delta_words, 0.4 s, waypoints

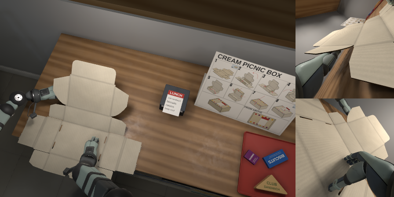R -250 1078 176, 0 100 2, -4 -2 100, 79, tips 14 -6 105, 18 85 105, 2 85 105, -10 86 102. L -416 1079 444, 44 88 19, -81 48 -35, 25, tips 44 -88 63, 23 -123 77, 3 -129 86, -15 -122 82. Base. Camera 1952, 0 93 37, 100 0 0

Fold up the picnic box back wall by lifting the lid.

R left 1 down 10 near 3 tipnear 2 close 1t500502501i500500500m504502502r500500500 L right 7 up 46 near 42 tipnear 1 cw 15 tipleft 3 close 1t504501499i499502504m500500500r500500500 B500500500
